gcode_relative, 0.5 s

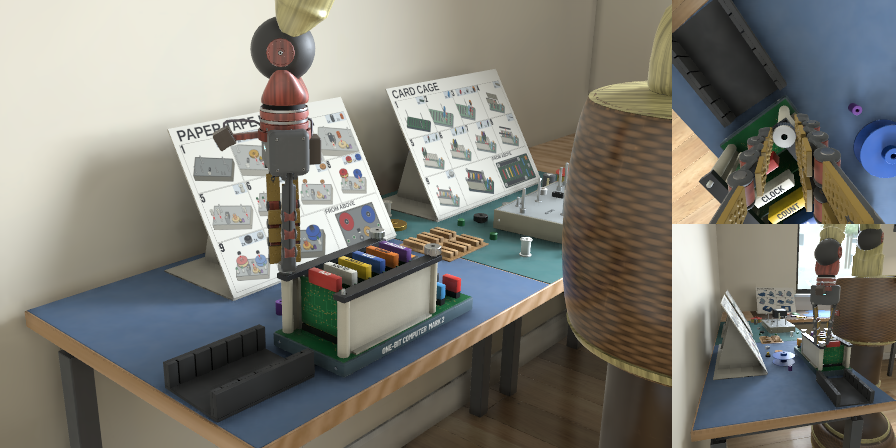R 476 341 146, 1 1 -100, 77 -64 0, 22. Base. Camera -224 1118 538, 59 -74 -32, -79 -62 -1

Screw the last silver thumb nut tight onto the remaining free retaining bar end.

G91 G1 X-0.2 Y0.0 Z2.5 A0.0 B0.0 C0.0 S37.4
